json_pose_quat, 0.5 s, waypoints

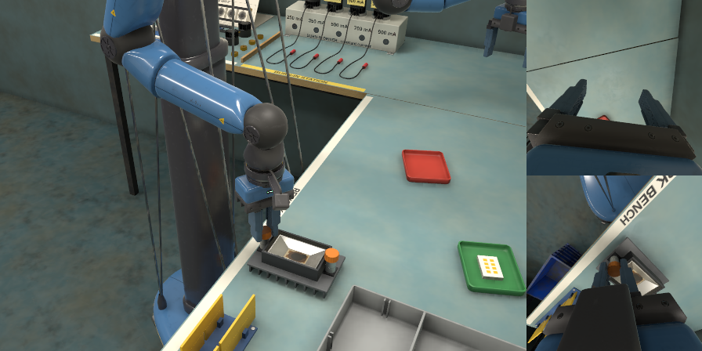R 224 -222 69, 0 0 -100, 48 88 0, 23. L 456 547 204, 4 2 -100, 96 -28 4, 94. Base. Camera 634 -848 712, -45 69 -57, 83 55 0
{"right": {"position": [0.224, -0.222, 0.069], "rotation": [0.002, -0.248, -0.969, 0.000], "gripper": 0.023}, "left": {"position": [0.456, 0.547, 0.204], "rotation": [0.004, 0.800, 0.600, 0.025], "gripper": 0.094}, "base": [0.000, 0.000, 0.000]}

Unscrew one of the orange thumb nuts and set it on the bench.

{"right": {"position": [0.225, -0.222, 0.068], "rotation": [0.002, -0.146, -0.989, 0.000], "gripper": 0.034}, "left": {"position": [0.457, 0.548, 0.204], "rotation": [0.004, 0.802, 0.596, 0.025]}}
